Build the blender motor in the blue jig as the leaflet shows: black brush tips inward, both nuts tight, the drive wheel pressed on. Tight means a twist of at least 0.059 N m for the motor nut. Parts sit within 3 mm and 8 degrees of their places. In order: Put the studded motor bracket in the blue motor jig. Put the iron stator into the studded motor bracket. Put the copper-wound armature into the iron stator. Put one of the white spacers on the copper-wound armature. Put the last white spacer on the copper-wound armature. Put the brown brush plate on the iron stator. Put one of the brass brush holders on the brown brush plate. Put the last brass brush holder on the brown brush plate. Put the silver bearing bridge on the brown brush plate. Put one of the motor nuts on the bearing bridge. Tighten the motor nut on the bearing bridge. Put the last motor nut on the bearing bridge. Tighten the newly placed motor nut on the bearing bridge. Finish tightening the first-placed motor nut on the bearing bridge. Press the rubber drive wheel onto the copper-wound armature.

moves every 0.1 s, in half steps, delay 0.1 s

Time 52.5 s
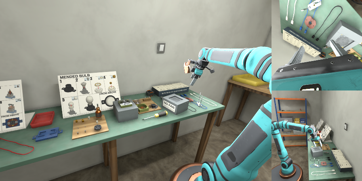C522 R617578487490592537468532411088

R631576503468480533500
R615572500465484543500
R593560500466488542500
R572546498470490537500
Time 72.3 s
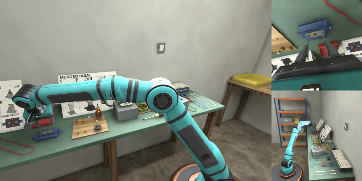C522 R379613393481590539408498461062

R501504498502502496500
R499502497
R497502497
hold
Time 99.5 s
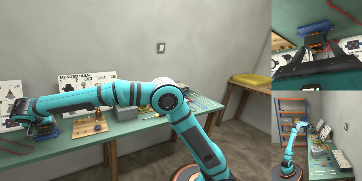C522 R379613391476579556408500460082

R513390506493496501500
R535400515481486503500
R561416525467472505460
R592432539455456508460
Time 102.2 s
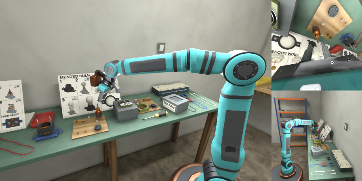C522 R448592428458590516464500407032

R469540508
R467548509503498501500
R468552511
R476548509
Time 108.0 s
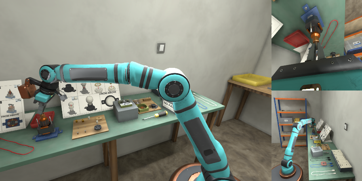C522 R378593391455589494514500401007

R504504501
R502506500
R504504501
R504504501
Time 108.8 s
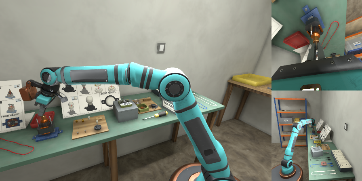C522 R378597391454589494514501401007

R502510498
R502510500
R504508501
R504508501
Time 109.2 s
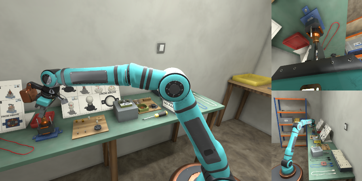C522 R378599391455589494514501401007

R504508501
R504508501
R504508501
R502510500
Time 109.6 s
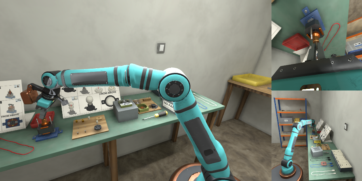C522 R378601391454589494514501401007

R502510500
R502508498
hold
hold
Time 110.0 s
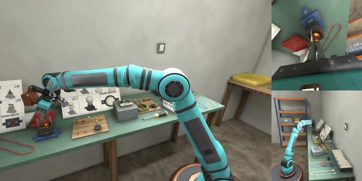C522 R378603391455589494514500401007

hold
hold
R502498500500500500515
hold
hold
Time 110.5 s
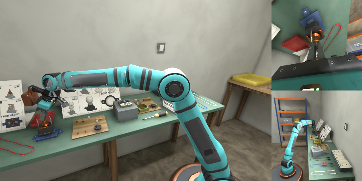C522 R378603391454589494514501401009

hold
R504496501
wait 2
R502478500
R502456500
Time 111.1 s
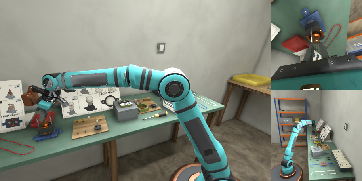C522 R378603391455589494514501401022

R504424501
R511404506
R538414528504504501500
R573444555508510499506
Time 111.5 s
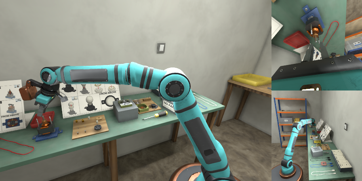C522 R379592392455589494514501401022

R608488582510516499500
R630526600512518500500
R639556606508518499500
R642576606506518499500
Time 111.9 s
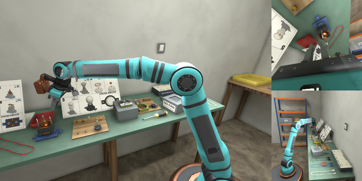C522 R395593405454589503506506400026

R638592603500518498500
R632602595496516498500
R623606586492514500500
R608604575490512500500
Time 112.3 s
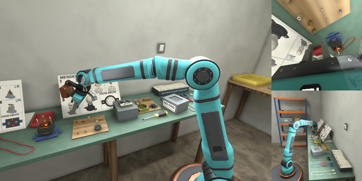C522 R412605418455589506499505400028

R587588560490510500500
R566566544492508500500
R541540526
hold
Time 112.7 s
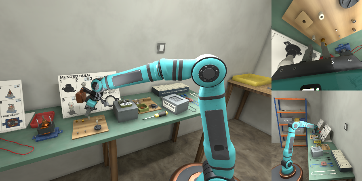C522 R425619427455589503493500400028

hold
hold
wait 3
R496506500
R490516501
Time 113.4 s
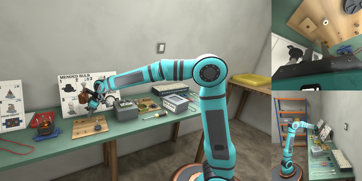C522 R427620428455589503493500400028

R486526501
R486530501
R490522501
hold
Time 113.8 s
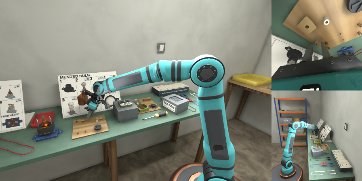C522 R424624428455589503493500400028

hold
R502498500500500502472
hold
hold
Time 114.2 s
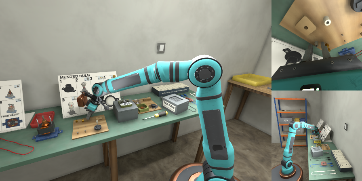C522 R424626428455589503493500400016

hold
hold
hold
hold
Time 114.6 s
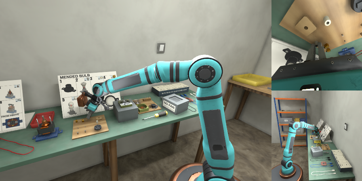C522 R424626428455589503493500400011

hold
R502480500
R498462498
R483434485502496500500
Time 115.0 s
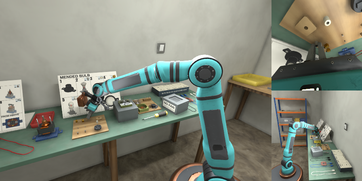C522 R424625428455589503493500400011

R464414469504494500500
R438396446508490497500
R417388427508488498500
R400390411508484500500
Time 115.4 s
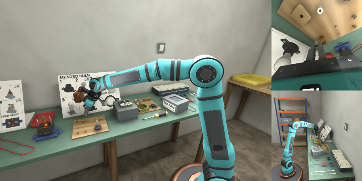C522 R418613424455589504496502400011

R389400400504482500500
R379414390500480502500
R375426387496478502500
R382444392492480504500
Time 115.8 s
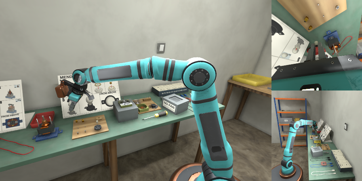C522 R404600411456590503503505400011

R398462404490482503500
R428492431492486503500
R458516459
R482522482
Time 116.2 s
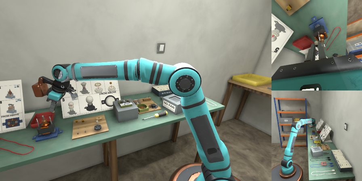C522 R386594396455589495514501401011

hold
hold
hold
hold
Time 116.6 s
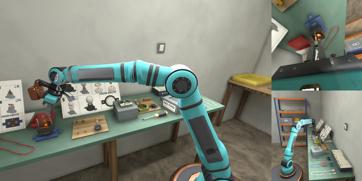C522 R385597394455589493515500401011

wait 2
R504498501
R504498501500500498500
R504502501
R504504501
R502508500
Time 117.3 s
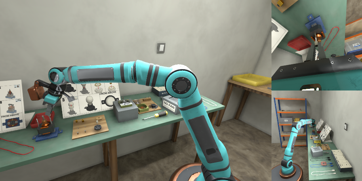C522 R385597394455589494515500401011

R502508500
R502508500
R504510501
hold
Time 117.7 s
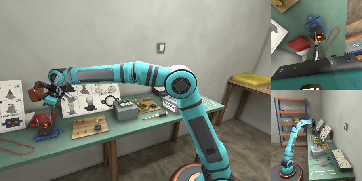C522 R385599394456589494515500401011

R504504501
hold
hold
hold
R502508500
